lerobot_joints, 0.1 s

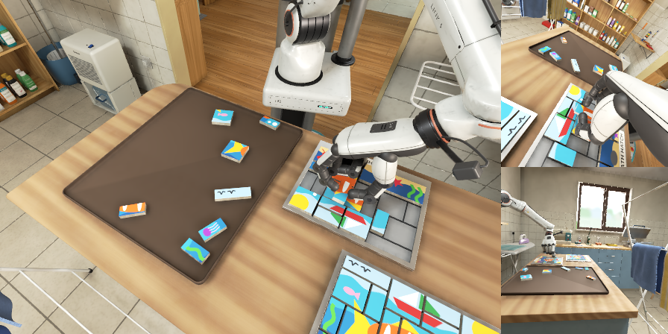R joints -29 30 87 -65 106 115, 604 134 46, 16 -7 -98, -31 -95 2, 8, tips 25 46 155, 25 86 156, 9 64 89, -15 61 79, -31 59 72. Torso joints 414. Base. Camera 951 10 526, -61 -13 -78, -20 98 0
{"j1.pos": -28.6, "j2.pos": 30.2, "j3.pos": 87.0, "j4.pos": -65.3, "j5.pos": 106.0, "j6.pos": 115.1, "grip.pos": 6, "thumb_x.pos": 24.6, "thumb_y.pos": 45.9, "thumb_z.pos": 154.8, "index_x.pos": 25.2, "index_y.pos": 85.8, "index_z.pos": 156.5, "middle_x.pos": 9.2, "middle_y.pos": 64.4, "middle_z.pos": 88.7, "ring_x.pos": -14.7, "ring_y.pos": 61.0, "ring_z.pos": 79.4, "little_x.pos": -31.2, "little_y.pos": 59.3, "little_z.pos": 72.1, "t1.pos": 414.0, "forward.pos": 0.0, "left.pos": 0.0, "turn_left.pos": 0.0}

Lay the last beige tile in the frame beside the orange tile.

{"j1.pos": -31.9, "j2.pos": 34.0, "j3.pos": 81.4, "j4.pos": -65.0, "j5.pos": 109.5, "j6.pos": 114.9, "grip.pos": 0, "thumb_x.pos": 25.4, "thumb_y.pos": 54.5, "thumb_z.pos": 151.3, "index_x.pos": 26.7, "index_y.pos": 77.7, "index_z.pos": 152.5, "middle_x.pos": 9.2, "middle_y.pos": 64.0, "middle_z.pos": 89.1, "ring_x.pos": -15.0, "ring_y.pos": 61.5, "ring_z.pos": 79.1, "little_x.pos": -30.3, "little_y.pos": 58.8, "little_z.pos": 72.5, "t1.pos": 414.0, "forward.pos": 0.0, "left.pos": 0.0, "turn_left.pos": 0.0}
